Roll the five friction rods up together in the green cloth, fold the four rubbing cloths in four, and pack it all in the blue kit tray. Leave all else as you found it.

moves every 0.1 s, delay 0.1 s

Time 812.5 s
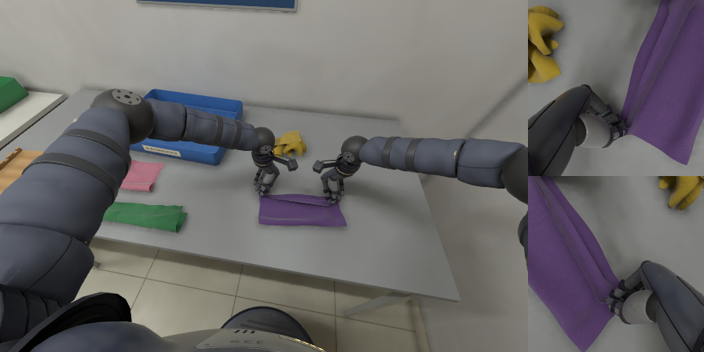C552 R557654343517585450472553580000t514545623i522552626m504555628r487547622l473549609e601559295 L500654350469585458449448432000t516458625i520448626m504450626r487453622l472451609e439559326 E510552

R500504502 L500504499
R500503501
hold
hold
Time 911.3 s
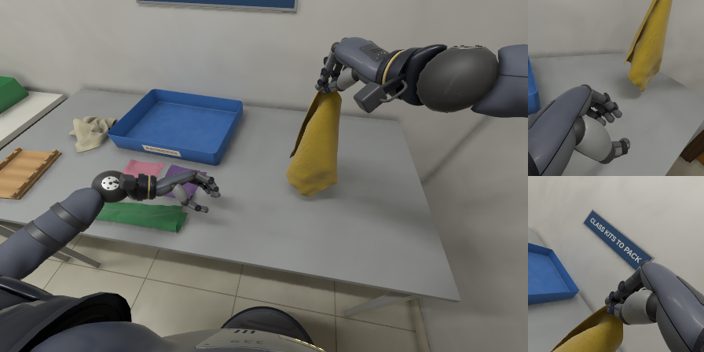C552 R531558352473582551461442572000t514540625i522548625m504551626r487547622l472549609e620519267 L464624323571564469451513414034t515478624i521429625m504429625r487429622l472426609e377596250 E510552

hold
hold
hold
hold
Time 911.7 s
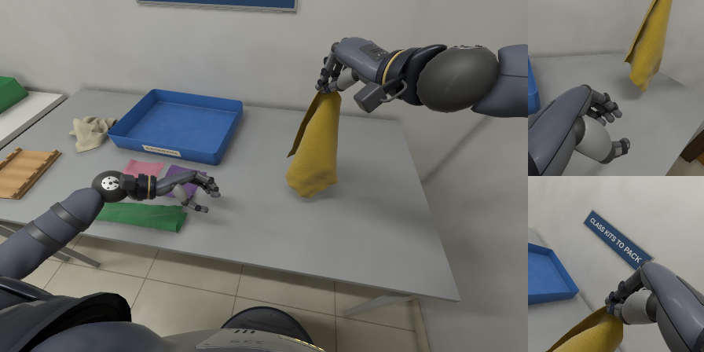C552 R531558352473582551461442572000t514540625i522548625m504551626r487547622l472549609e620519267 L464624323571564469451513414034t515478624i521429625m504429625r487429622l472426609e377596250 E510552

hold
hold
hold
hold
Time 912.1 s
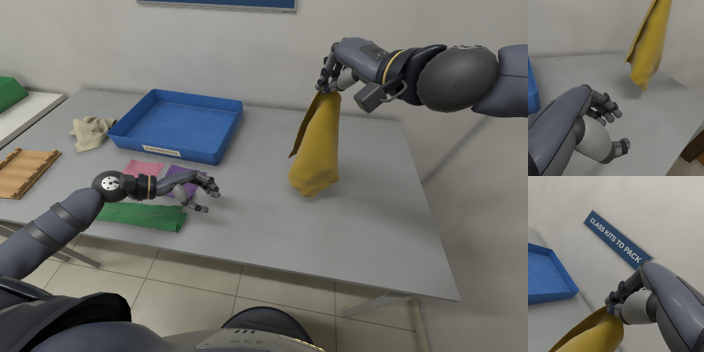C552 R531558352473582551461442572000t514540625i522548625m504551626r487547622l472549609e620519267 L464624323571564469451513414034t515478624i521429625m504429625r487429622l472426609e377596250 E510552

hold
hold
hold
hold
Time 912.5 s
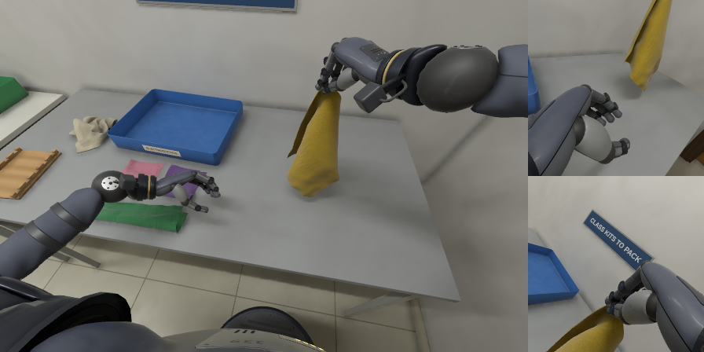C552 R531558352473582551461442572000t514540625i522548625m504551626r487547622l472549609e620519267 L464624323571564469451513414034t515478624i521429625m504429625r487429622l472426609e377596250 E510552

hold
hold
hold
hold
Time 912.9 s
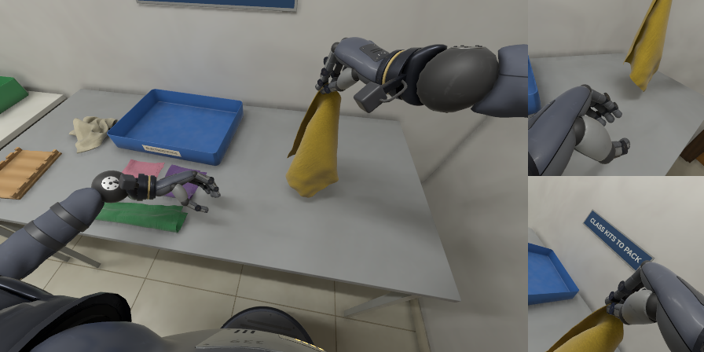C552 R531558352473582551461442572000t514540625i522548625m504551626r487547622l472549609e620519267 L464624323571564469451513414034t515478624i521429625m504429625r487429622l472426609e377596250 E510552

hold
hold
hold
hold
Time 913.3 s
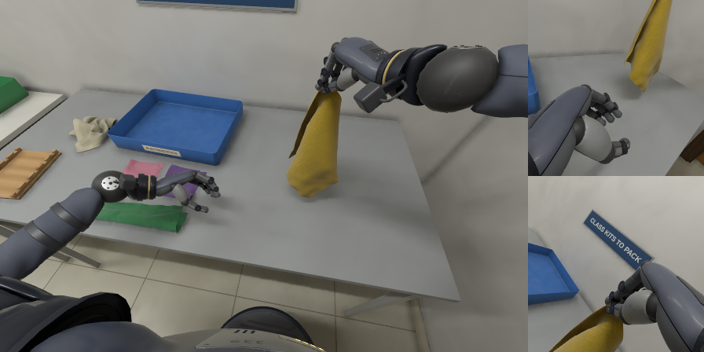C552 R531558352473582551461442572000t514540625i522548625m504551626r487547622l472549609e620519267 L464624323571564469451513414034t515478624i521429625m504429625r487429622l472426609e377596250 E510552

hold
hold
hold
hold
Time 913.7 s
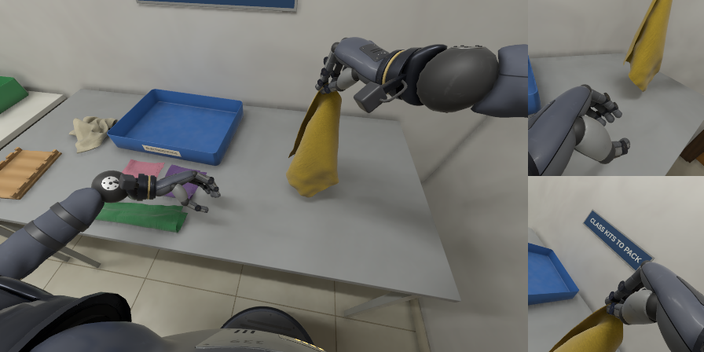C552 R531558352473582551461442572000t514540625i522548625m504551626r487547622l472549609e620519267 L464624323571564469451513414034t515478624i521429625m504429625r487429622l472426609e377596250 E510552

hold
L504499502499497498500
L508497505498493495500t500499500l500501500
L513496507497489492500m500501500
L516496509496486491500r500501500
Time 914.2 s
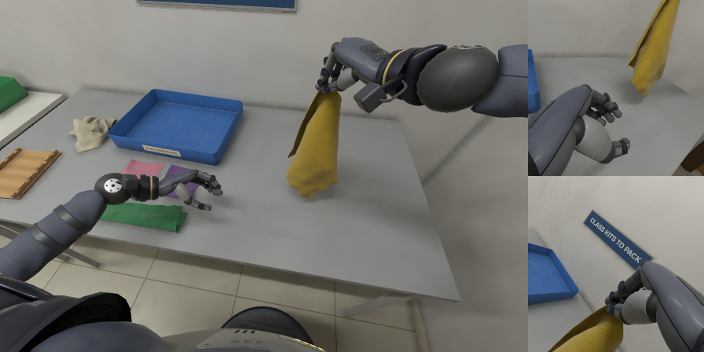C552 R531558352473582551461442572000t514540625i522548625m504551626r487547622l472549609e620519267 L467623326578558475461513409033t515477624i521429625m504429625r487429622l472427609e378598248 E510552

L519496511495485491500t500495500i500503500m500501500
L520496513495485491500t500501500i499500500
L521497514496486490500t500496499i500503499m500502499
L521498515496486490500t500499500i500501500m500501500r500501500l500501500
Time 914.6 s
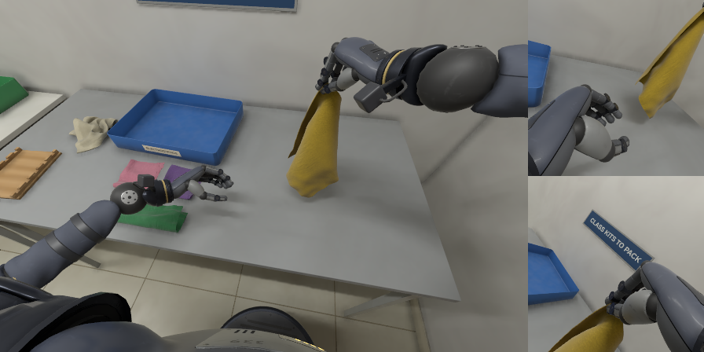C552 R531558352473582551461442572000t514540625i522548625m504551626r487547622l472549609e620519267 L476621332589544489483511402030t515475624i521431625m504430625r487429622l472427609e382603249 E510552

L523498515496485490500t500501500i500500501
L524498515497485490500i500499500
L525499516498485491500t500501500
L525500518499485491500
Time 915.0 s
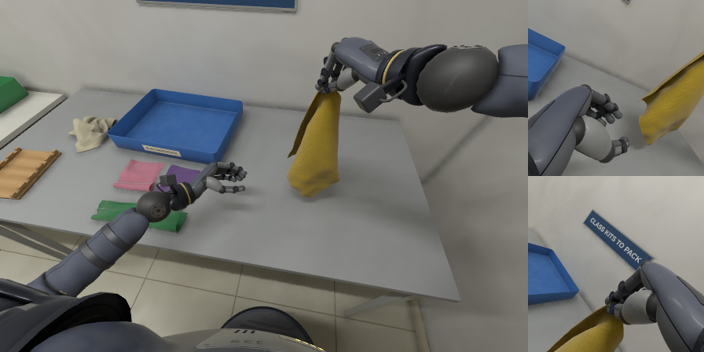C552 R531558352473582551461442572000t514540625i522548625m504551626r487547622l472549609e621519267 L487619339595530508506507400030t515476624i521431625m504431625r487430622l472428609e397618246 E510552

L526500518500486491500
R500500500 L526501519500487492500t500501500i500499500l501501500
L526501519499487492500t500496500i500501500m500501500
L526501519499487492500t500499500e565515493
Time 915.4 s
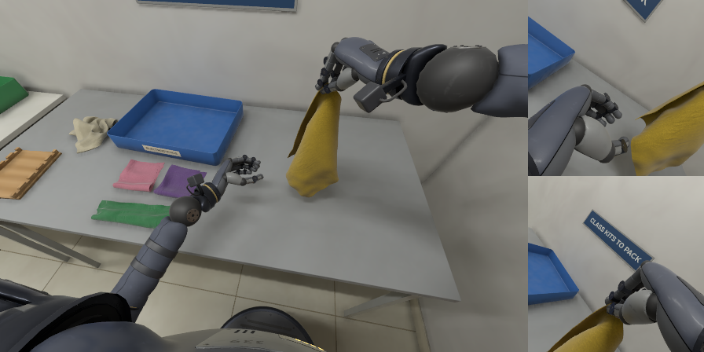C552 R530558352473582551461442572000t514540625i522548625m504551626r487547622l472549609e620519267 L498619348595518527526504404029t515475624i521430625m504431625r487430622l473429609e427632241 E510552

L526500519500488492500t500495499i500502500m500502499e561509496
L525501518501489493500t500501500m500501500r500501500e557504498
L520501514500491495500t500498500e543501499
L513500509500494497500t500502501i500500501m500499501e527499500
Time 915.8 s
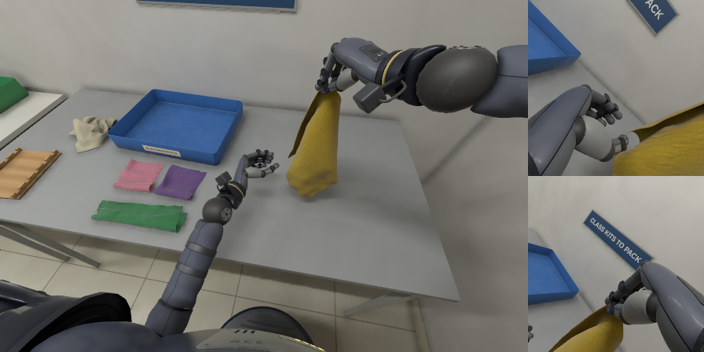C552 R530558352473582551461442572000t514540625i522548625m504551626r487547622l472549609e620519268 L508619356591508542542501409025t515473624i521432625m504432625r487431622l473429609e449634241 E510552

L505500504500497498500e514499500
L501500501e505500500
Lt500501500
hold
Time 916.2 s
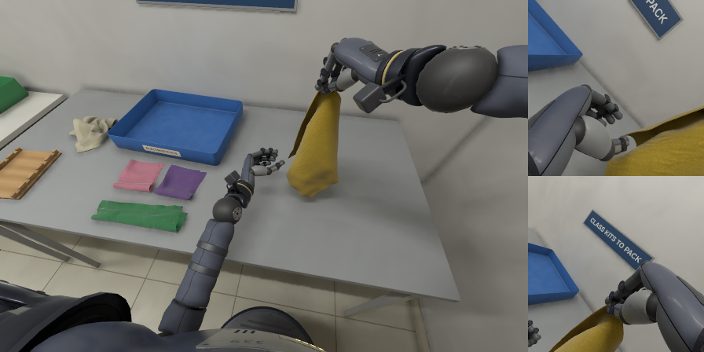C552 R530558352473582551461442572000t514540625i522548625m504551626r487547622l472549609e620519268 L510619358590507544544500410027t515474624i521432626m504431626r487431622l473429609e453634241 E510552

hold
hold
hold
L499500500
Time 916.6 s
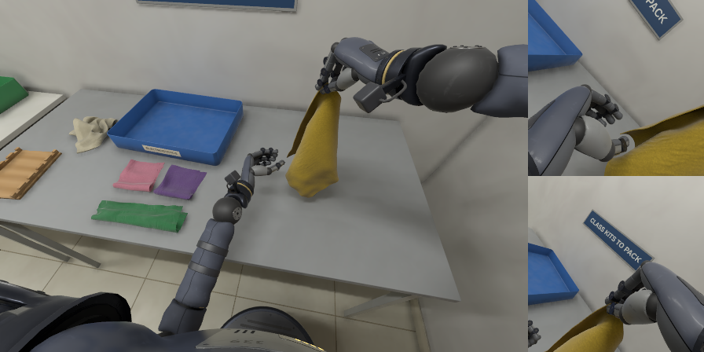C552 R530558352473582551461442572000t514540625i522548625m504551626r487547622l472549609e620519267 L510619358590507544544500410028t515475624i521432626m504431626r487431622l473429609e453634241 E510552

L500500500
L503500502
L506501504m500501500e503500505
L509501506e503500507
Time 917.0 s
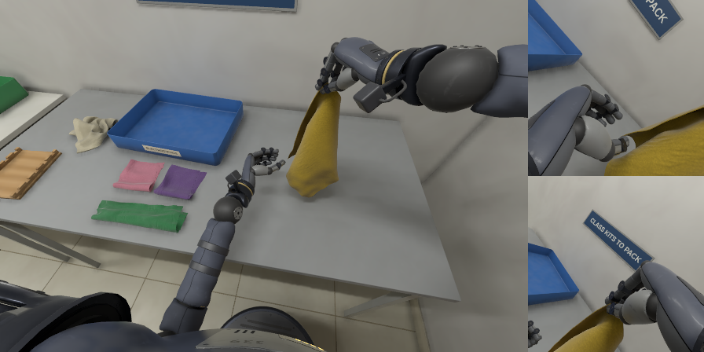C552 R530558352473582551461442572000t514540625i522548625m504551626r487547622l472549609e620519268 L511619359590507544544500410028t515475624i521432626m504432626r487431622l473429609e454634242 E510552

L511501507l500501500e505499509
L511501507e507499509
L511502507t500499500r500501500e508499508
L511501508e508499509
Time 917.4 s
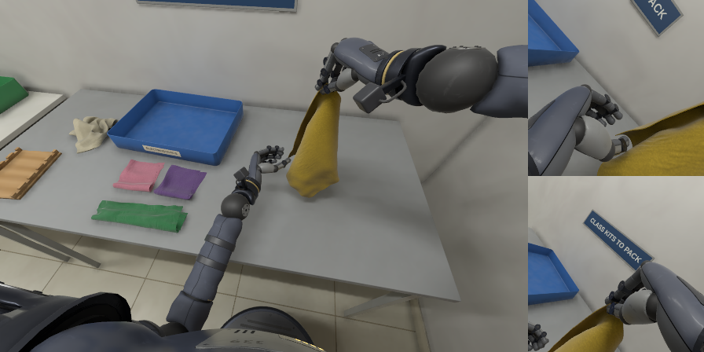C552 R530558352473582551461442572000t514540625i522548625m504551626r487547622l472549609e620519268 L516620362590506544544500410027t515474624i521432626m504432626r487432622l473430609e456634245 E510552

L511501507499500501500e507499509
L508501505e505499507
L505501504e503499504
Le501500502
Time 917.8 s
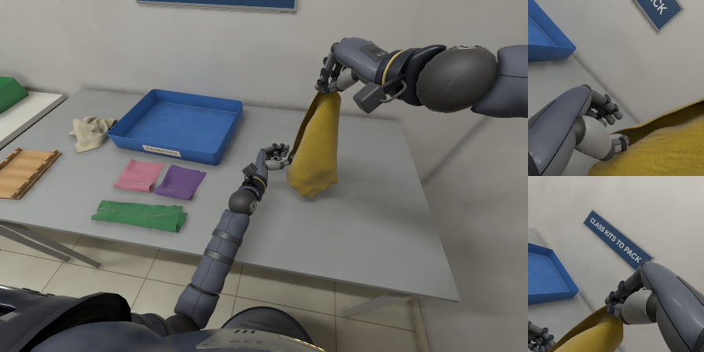C552 R530558352473582551461442572000t514540625i522548625m504551626r487547622l472549609e620519267 L519621364590508544544500410026t515474624i521432626m504432626r487432622l473430609e458633248 E510552

L501500500
hold
hold
hold
hold
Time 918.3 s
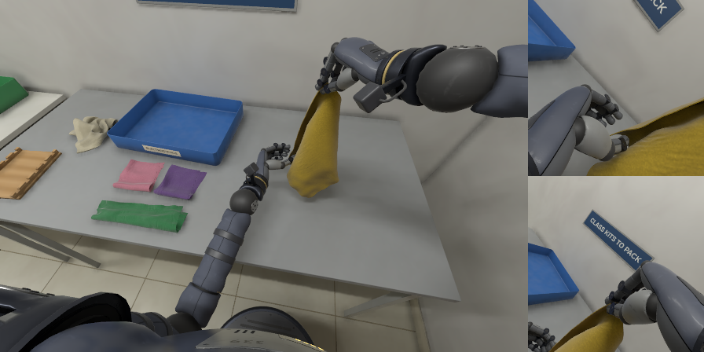C552 R530558352473582551461442572000t514540625i522548625m504551626r487547622l472549609e620519267 L520621364590508544544500410026t515474624i521432626m504432626r487432622l473430609e458633249 E510552

hold
hold
L500500500501499500500t500497500i500504499m500504499r500503500l500504500e499500500
L500500499t500496499m500502499r500507500l500507500e498500499
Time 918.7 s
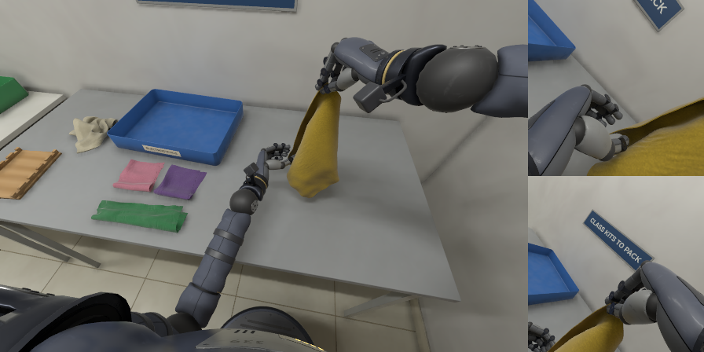C552 R530558352473582551461442572000t514540625i522548625m504551626r487547622l472549609e620519267 L520621364589507544545500410025t515473624i521433626m504433625r487433622l473431610e458633249 E510552

L500500498t500498500i500504500m500503500r500503500l500503500e498500499
L501499498500500499500t500497500i500504500m500504500r500504500l500504500e498500499
Li500504500m500504500e498500500
Lt500497500m500503500
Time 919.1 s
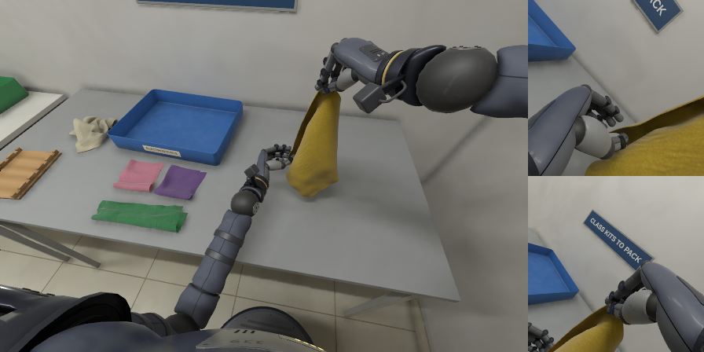C552 R530558352473582551461442572000t514540625i522548625m504551626r487547622l472549609e620519268 L520621364589507545545500411016t515469624i521439625m504438625r487439622l473437610e458634248 E510552

Lt500496499i500503499m500501500
Lt500498500i500503500m500503500r500503500l500504500
Lt500497500i500504500m500505500r500505500l500506500
Lr500505500l500506500
Lt500497500i500504500m500505500r500505500l500506500
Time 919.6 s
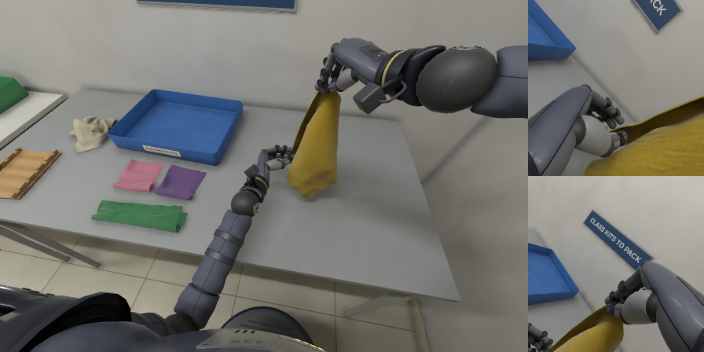C552 R530558352473582551461442572000t514540625i522548625m504551626r487547622l472549609e620519268 L520621364589507545545500411007t515465624i521443625m504443625r487443622l472442610e457634248 E510552

Lt500497500i500504500m500505500r500505500
Lt500497500i500504500m500505500
Lt500497500i500504500m500505500r500506500l500504500
Lt500496501i500504500m500505500l500504500
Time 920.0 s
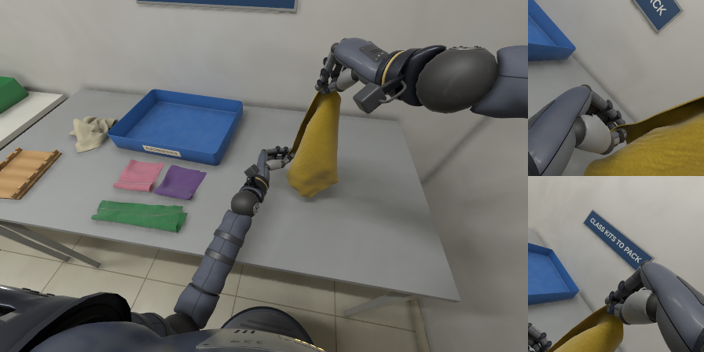C552 R530558352473582551461442572000t514540625i522548625m504551626r487547622l472549609e620519268 L520621364589507545545500411000t516462624i521447625m504449625r487449622l472447610e457634248 E510552

Li500505499m500504500
Lt500494500i500506499
Lt500491499
Lt500491497m501504498
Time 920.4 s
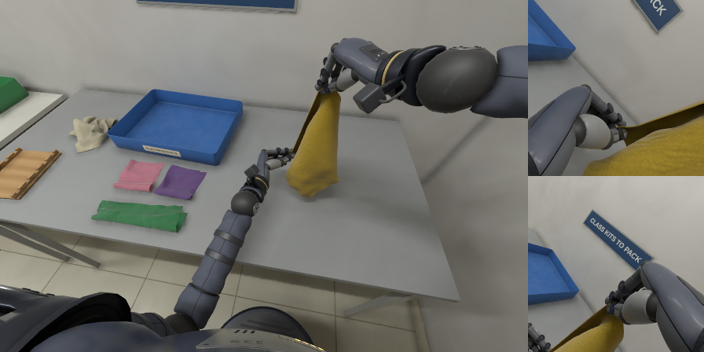C552 R530558352473582551461442572000t514540625i522548625m504551626r487547622l472549609e620519268 L520621364589507545545500411000t515462626i522449626m504451627r487453622l472451610e457634248 E510552

Lt501484494i499508497m501506497
Lt501478491i498512495m501507496
Lt502477491
hold
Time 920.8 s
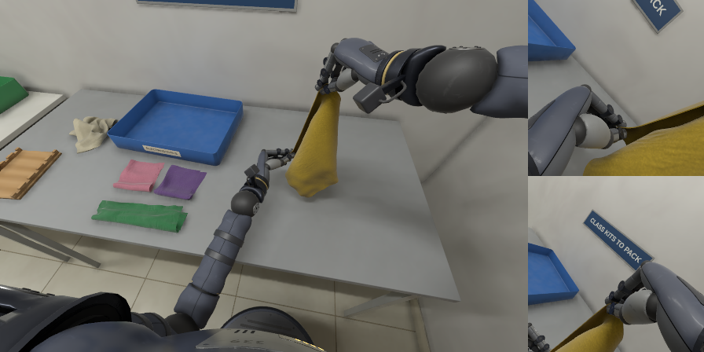C552 R530559352473582551461442572000t514540625i522548625m504551626r487547622l472549609e620519268 L520621364589507545545500411000t515461626i521451625m504452626r487453622l472451610e457634248 E510552

hold
hold
hold
hold
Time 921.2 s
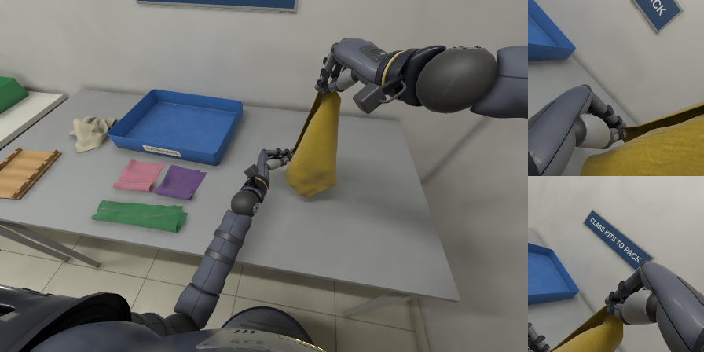C552 R530559352473582551461442572000t514540625i522548625m504551626r487547622l472549609e620519268 L520621364589507545545500411000t515461626i521451625m504452626r487453622l472451610e457634248 E510552

hold
hold
hold
hold
R505501501499500503500 L495496502501501504500
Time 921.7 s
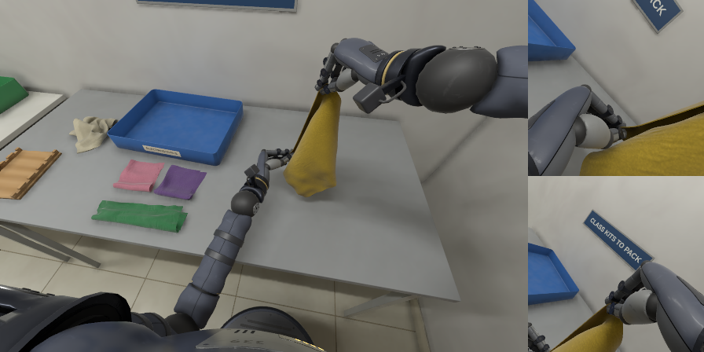C552 R530559352473582551461442572000t514540625i522548625m504551626r487547622l472549609e620519268 L520621364589507545545500411000t515461626i521451625m504452626r487453622l472451610e457634248 E510552

R511501502498501506500 L490492504502502508500e478502514
R516502503497502508500 L486487506503503512500e469501520
R517503504497502509500 L483484507503503514500e467498523
R518504504497501510500 L483482507503504515500e465495526
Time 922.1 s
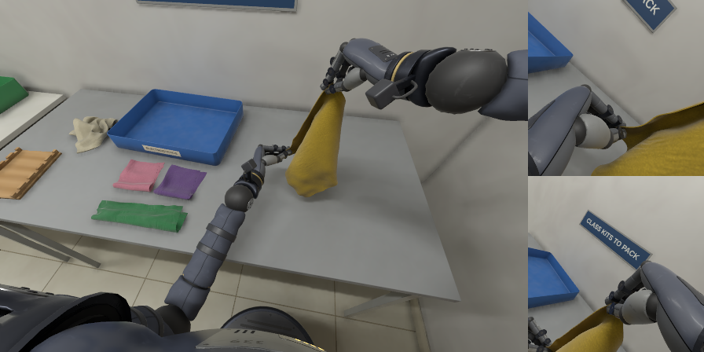C552 R535559353466581549468442574000t514540625i522548625m504551626r487547622l472549609e625524264 L515617366589517542541509409000t515461626i521451625m504452626r487453622l472451610e446634256 E510552

R519505504497501511500 L483482507503504515500e462492529
R518505505497502511500 L484481507504504515500m500507497e463489530
R517506505497502510500 L485481507504504515500e466487530
R517507505496502510500 L486480507504504515500
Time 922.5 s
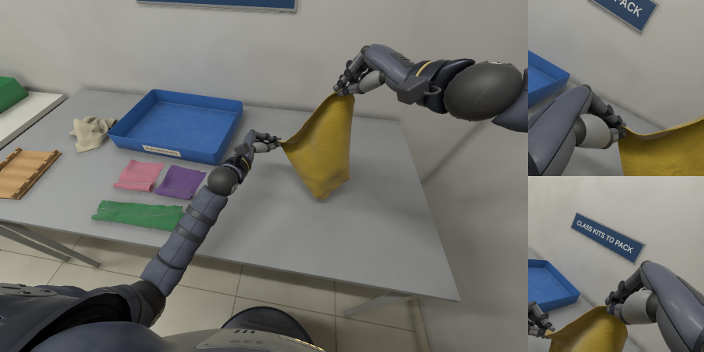C552 R543561355455576546479441578000t514540625i522548625m504551626r487547622l472549609e629531260 L508610369585535539533522408000t515461625i521451625m503452626r487453622l472451610e431629268 E510552

R516507505496502510500 L486479507504504515500
R514508505497502510500 L488479506503504515500
R514509506497502511500 L489478505503504515500
R513510506497501511500 L490477505504504516500
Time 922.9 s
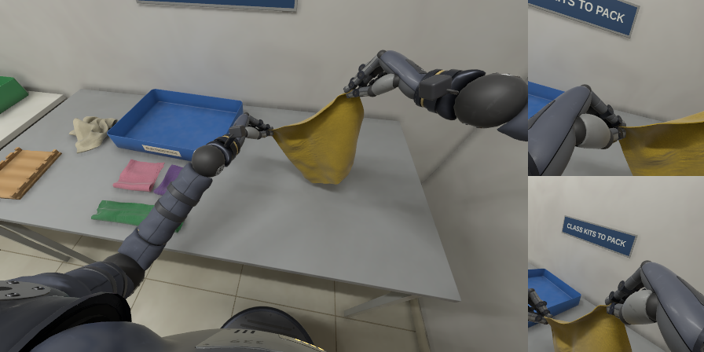C552 R549564357445571543490443581000t514540625i522548625m504551626r487547622l472549609e632538258 L502601371577552536521533408000t514461625i521451625m503452626r487453622l472451610e420621281 E510552

R512511507497502510500 L491476505504504516500
R510512507497502510500 L492476504503504515500
R509512507497502510500 L493475504503504515500
R509513507497502510500 L494475504504504515500
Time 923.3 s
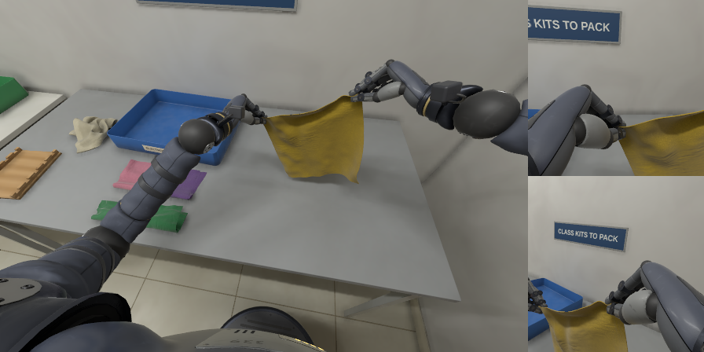C552 R553569360435564541501446584000t514540625i522548625m504551626r487547622l472549609e633547257 L498591373565567535507541409000t514461625i521451625m503452626r487453622l472451610e413610292 E510552

R508513507497502511500 L496474503504504515500
R507514507497502511500 L497474503503504515500e494470524
R505514507497501510500 L497475503503504514500
R503511506498501507500 L498481502503503511500
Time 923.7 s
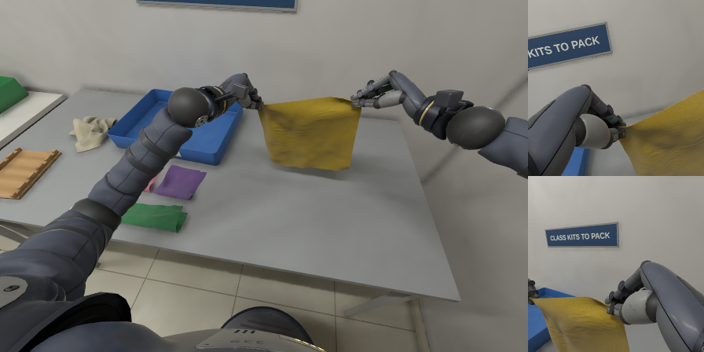C552 R556575364427555540511451587000t514540625i522548625m504551626r487547622l472549609e633557257 L495581375551578536492546411000t514460625i521451625m503452626r487453622l472451610e411598302 E510552

R501506504499501505500 L499487501502502508500
R501502501
hold
R500500500 L500499500
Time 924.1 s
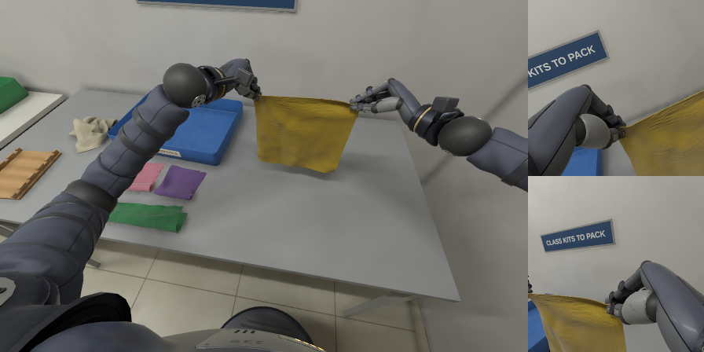C552 R557577365424551540515453587000t514540625i522548625m504551626r487547622l472549609e633560258 L495577375544582536485546413000t514460625i521451625m503452626r487453622l472451610e411595305 E510552

hold
hold
hold
R500500499
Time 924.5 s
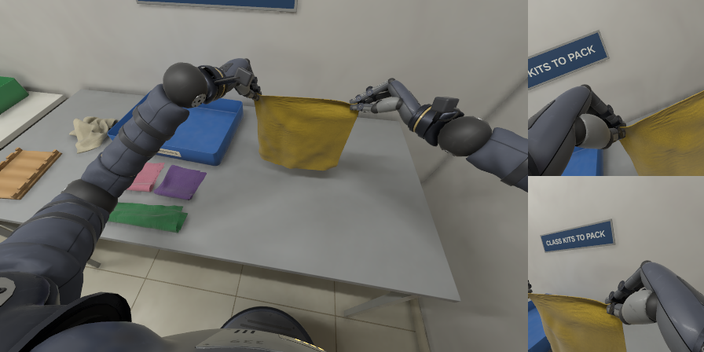C552 R557577365424551540515453587000t514540625i522548625m504551626r487547622l472549609e633560258 L495577375544582536485546413000t514460625i521451625m503452626r487453622l472451610e411595305 E510552

hold
hold
hold
hold
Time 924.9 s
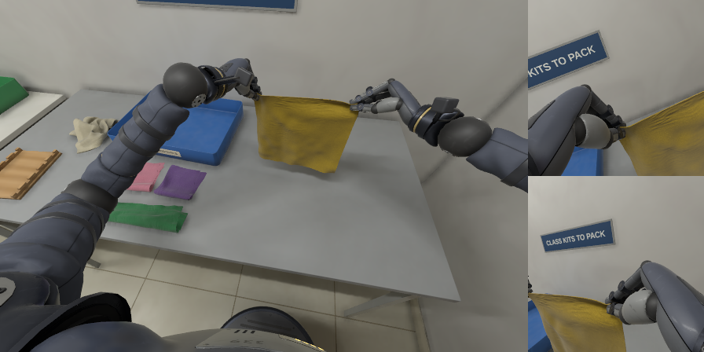C552 R557577365424551540515453587000t514540625i522548625m504551626r487547622l472549609e633560258 L495576375544582536485547413000t514460625i521451625m503452626r487453622l472451610e411595305 E510552

hold
hold
hold
hold
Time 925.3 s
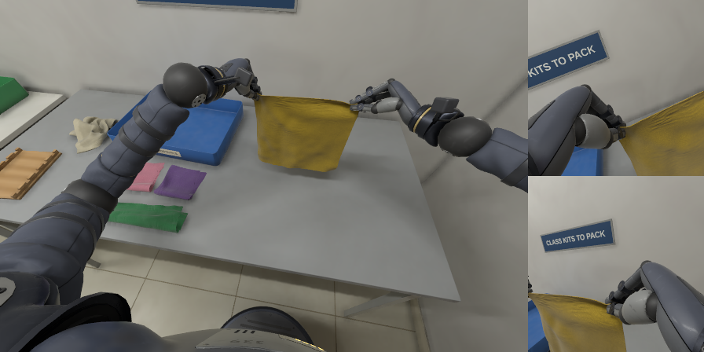C552 R557577365424551540515453587000t514540625i522548625m504551626r487547622l472549609e633560258 L495577375544582536485547413000t514460625i521451625m503452626r487453622l472451610e411595305 E510552

hold
hold
hold
hold
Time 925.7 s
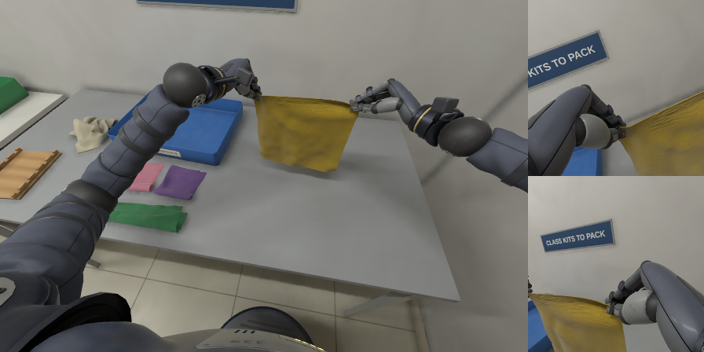C552 R557577365424551540515453587000t514540625i522548625m504551626r487547622l472549609e633560258 L495577375544582536485547413000t514460625i521451625m503452626r487453622l472451610e411595305 E510552

hold
hold
hold
hold
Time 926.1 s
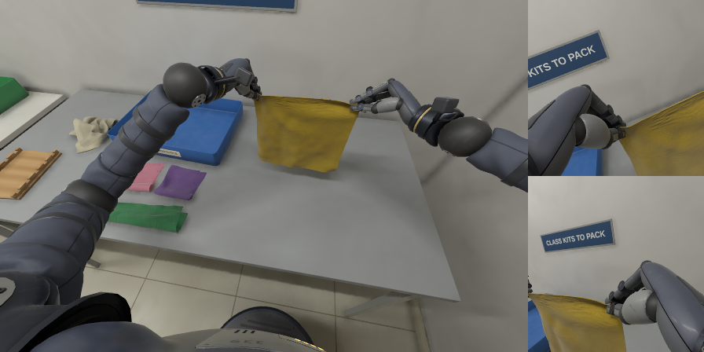C552 R557577365424551540515453587000t514540625i522548625m504551626r487547622l472549609e633560258 L495577375544582536485547413000t514460625i521451625m503452626r487453622l472451610e411595305 E510552

hold
hold
hold
hold
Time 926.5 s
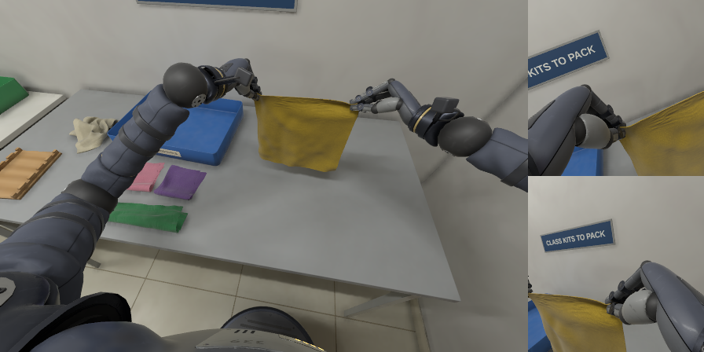C552 R557577365424551540515453587000t514540625i522548625m504551626r487547622l472549609e633560258 L495576375544582536485547413000t514460625i521451625m503452626r487453622l472451610e411595305 E510552

hold
hold
hold
hold
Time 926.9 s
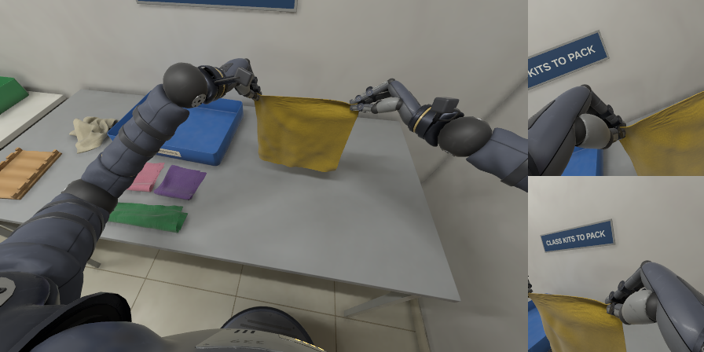C552 R557577365424551540515453587000t514540625i522548625m504551626r487547622l472549609e633560258 L495576375544582536485547413000t514460625i521451625m503452626r487453622l472451610e411595305 E510552

hold
hold
R500506498 L499506498501500500500
R499513496 L499513496
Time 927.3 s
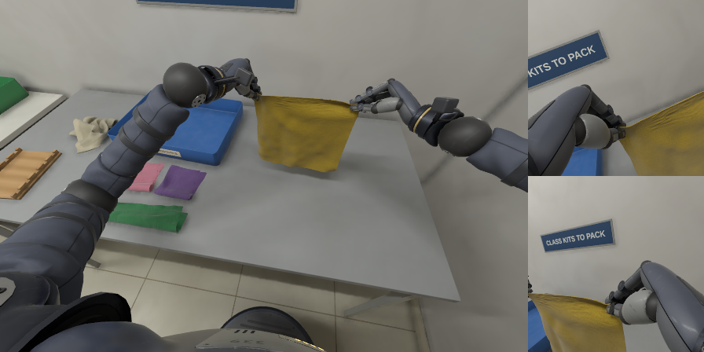C552 R557578365424551540515453587000t514540625i522548625m504551626r487547622l472549609e633561257 L495577375544582537485547413000t514460625i521451625m503452626r487453622l472451610e411596304 E510552

R499518494501500500500 L499519494501500500500
R498522492502500500500 L499521492502500499500
R498523490 L498523490
R498522489502500499500 L498522488502500500500
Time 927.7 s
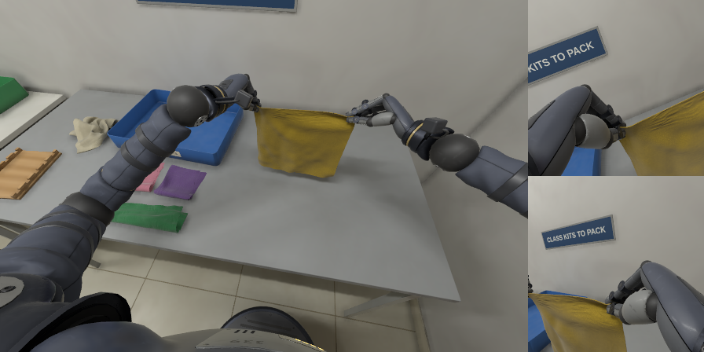C552 R556587361424550541515452586000t513540625i522548625m504551626r487547622l472549609e632571254 L494586372545581538486549414000t514460625i521451625m503452626r487453622l472451610e408601298 E510552

R498521488 L497521487502500500500
R497521486502500500500 L497521485502500499500
R497519484503500500500 L497519484503500499500
R497518482503500499500 L497517482503500499500
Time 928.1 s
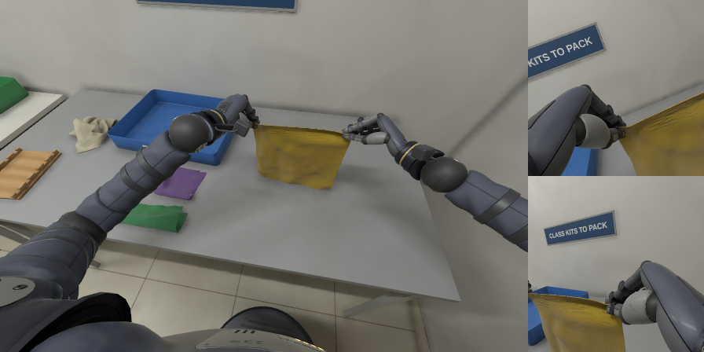C552 R555596356424549543514449585000t513540625i522548625m504551626r487547622l472549609e631583247 L493595366545579542486552416000t514460625i521451625m503452626r487453622l472451610e405607289 E510552

R496516480503500499500 L497516481502501499500
R496515480503500499500 L496516480502501499500e489507479
R496515480 L496515480503500499500e489507478
R496514479502500499500 L496515479
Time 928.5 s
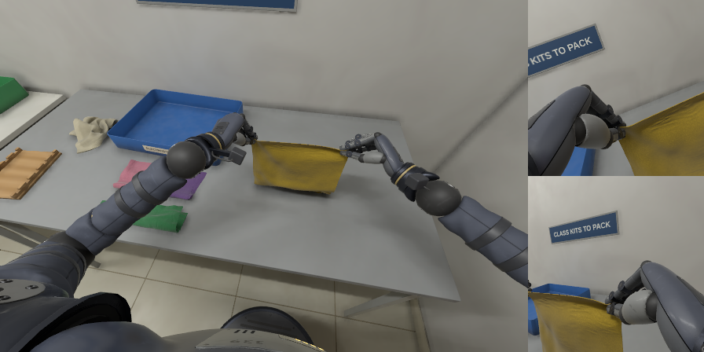C552 R554603347425549545514445583000t513540625i522548625m504551626r487547622l472549609e629591238 L492602358547576544487556418000t514460625i521451625m503452626r487453622l472451610e400610280 E510552

R496514479503500499500 L496515479502500500500
R496514479503500499500 L497515480503500499500
R496515480503500500500 L497515480503501499500
R497515480503501499500 L496515480503501499500
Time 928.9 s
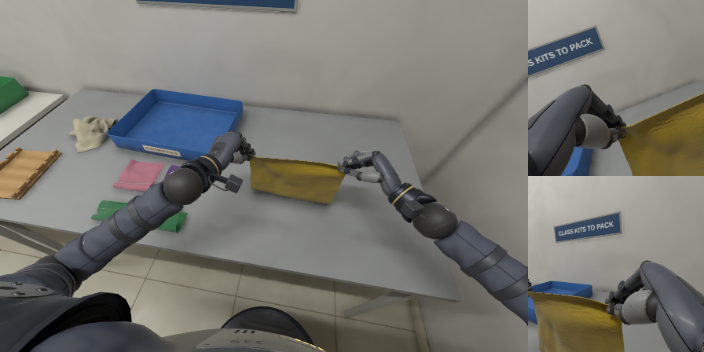C552 R552609338426548547513441580000t513540625i522548625m504551626r487547622l472549609e625599228 L490608349548574547487559420000t514460625i521451625m503452626r487453622l472451610e398614269 E510552

R496515480503501499500 L496515480503500499500
R496515480503500499500 L497516480503500499500
R496516480503500499500 L497516480503501499500
R496515480503500499500 L496515481503501499500
